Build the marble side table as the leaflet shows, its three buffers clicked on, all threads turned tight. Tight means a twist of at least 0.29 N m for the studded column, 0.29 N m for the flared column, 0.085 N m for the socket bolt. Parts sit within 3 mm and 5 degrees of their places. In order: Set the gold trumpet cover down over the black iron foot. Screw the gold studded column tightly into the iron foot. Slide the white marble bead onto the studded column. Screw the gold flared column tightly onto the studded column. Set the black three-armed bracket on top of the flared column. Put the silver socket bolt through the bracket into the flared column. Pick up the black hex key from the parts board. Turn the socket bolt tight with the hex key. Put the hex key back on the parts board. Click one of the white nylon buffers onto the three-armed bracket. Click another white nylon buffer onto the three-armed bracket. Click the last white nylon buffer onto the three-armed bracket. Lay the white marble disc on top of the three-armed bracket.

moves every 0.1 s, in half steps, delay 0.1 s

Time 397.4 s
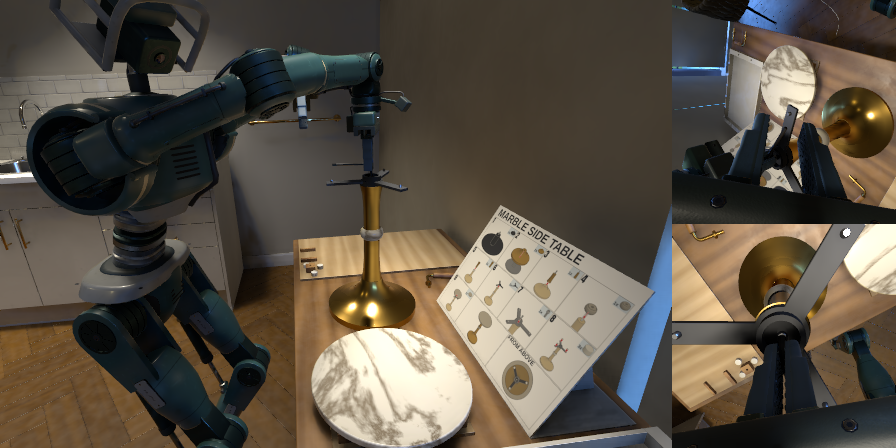C521 R518545465500600501460501408004e472496407 L479520485507570429493571570026e438511582

R504508496500552500500
R504508496500540500500
R504508496499538499500
R504508496499536499500
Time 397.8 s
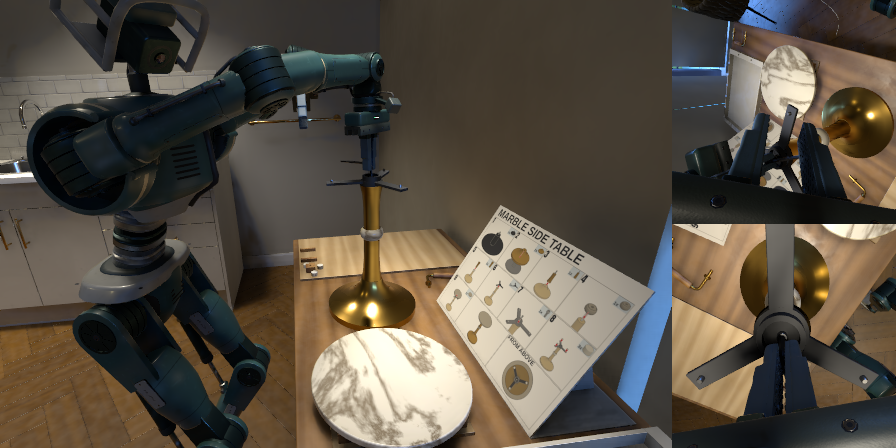C521 R518545466500600501427501431004e472495407 L479520485507570429493571570026e438511582

R504508496499542499500
R504508496499568499500
R507508496499596499500
R509508494499608499500e493490513
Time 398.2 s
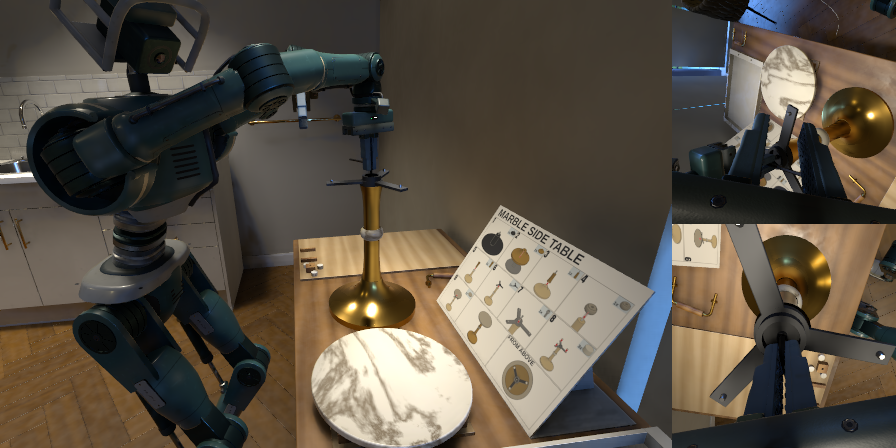C521 R519545466500600501405501468004e471494409 L479520485507570429493571570026e438511582

R507508493500602497500e494488508
R504508493499562499500
R502508493499524501500
hold
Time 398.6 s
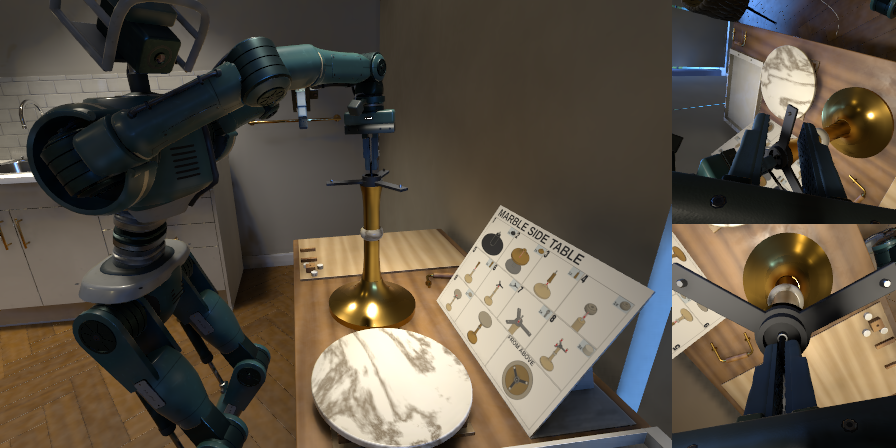C521 R520545467500600501403500525004e470493410 L479520485507570429493571570026e438511582

hold
R500500494497492500500
R500492494497480500500
R499490493497450500500
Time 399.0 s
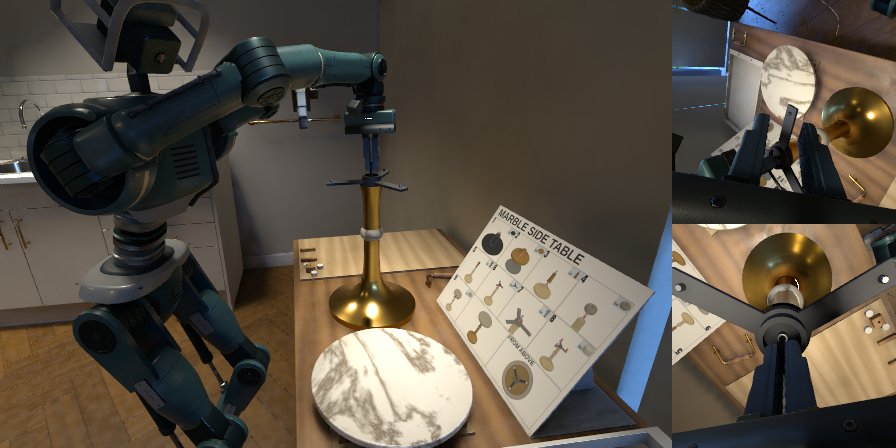C521 R520545467500600500402500521004e470493410 L479520485507570429493571570026e438511582

R497494494497418503500
R496500499497396503500
R494500500497388503500
R496498499497384503500
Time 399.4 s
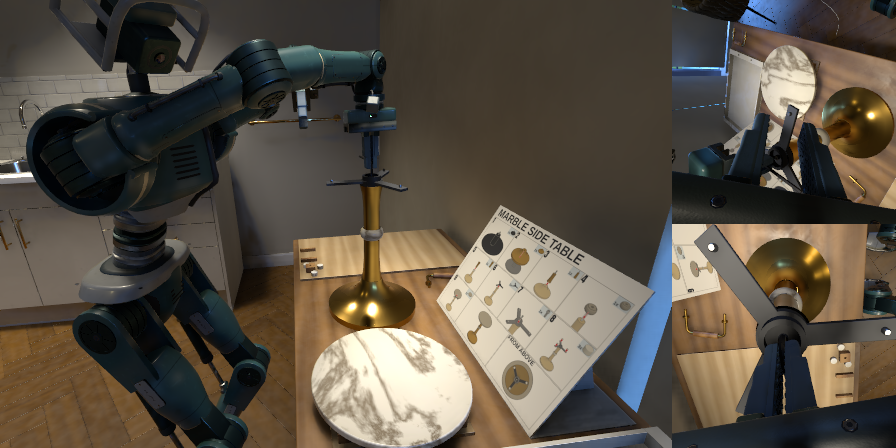C521 R519544466500600500405500468004e471494409 L479520485507570429493571570026e438511582

R497500497497384503500
R499500496499384504500
R500500494499384504500
R500500494497384503500
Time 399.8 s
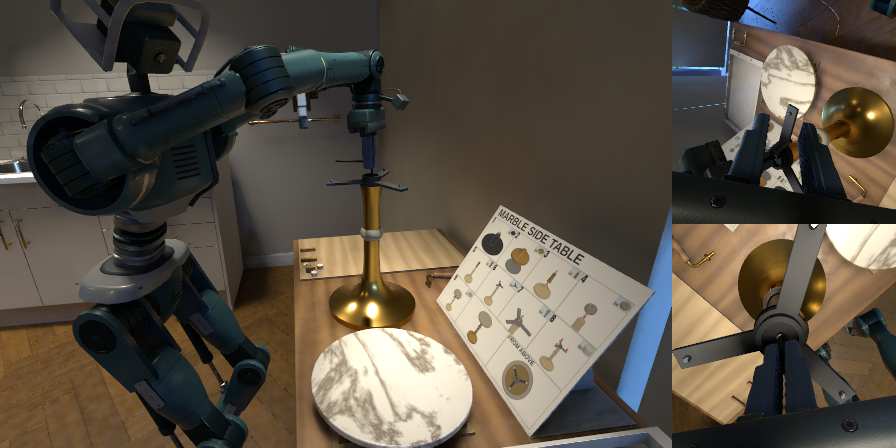C521 R519544465500600500476500403004e472496406 L479520485507570429493571570026e438511582

R499500496497382503500
R501500496497384503500
R504500496497384503500
R506500497499384504500
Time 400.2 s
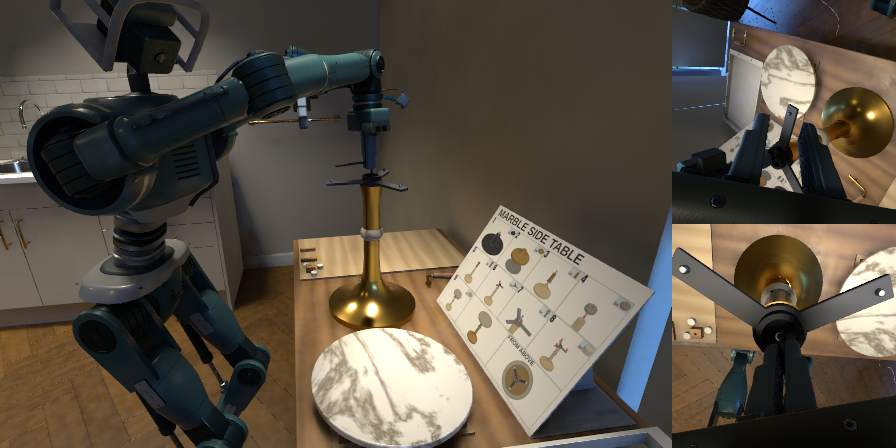C521 R519544464500600499561499420004e473499405 L479520485507570429493571570026e438511582

R504500499499384504500
R503500500497384503500
R506500500497384503500
R504500501497382503500
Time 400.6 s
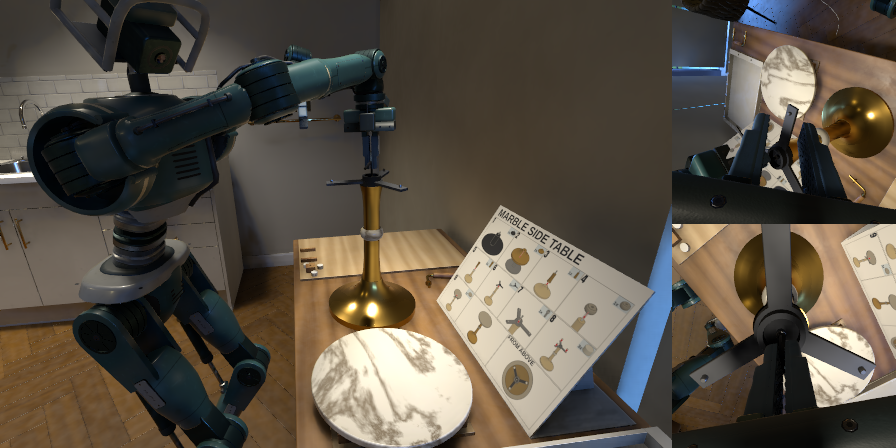C521 R520544463500600499600500496004e474501406 L479520485507570429493571570026e438511582

R506498503497382503500
R504498504497384503500
R503500506497384503500
R503500506497382503500
